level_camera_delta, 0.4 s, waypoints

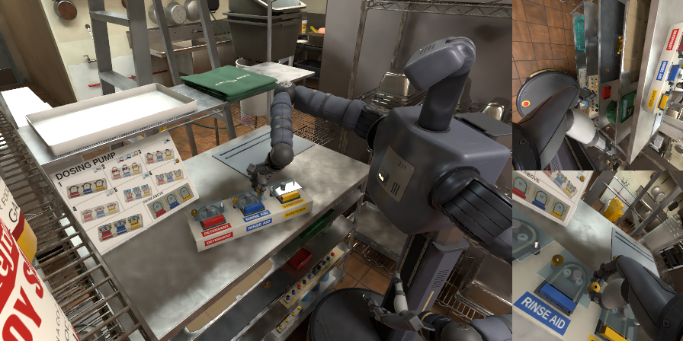R 5 664 868, 0 100 -1, -53 0 85, 13, tips 15 34 124, 24 61 125, 7 62 125, -10 43 55, -22 42 51. L 333 719 492, -4 5 100, 51 -86 7, 96, tips 15 12 123, 21 -106 124, 4 -106 125, -13 -107 122, -28 -104 102. Base. Camera 771, -1 56 83, 100 1 0

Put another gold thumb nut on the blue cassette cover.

R500503500500500500502t500498500i500502500m500502500r500499500l500500500 B500500500
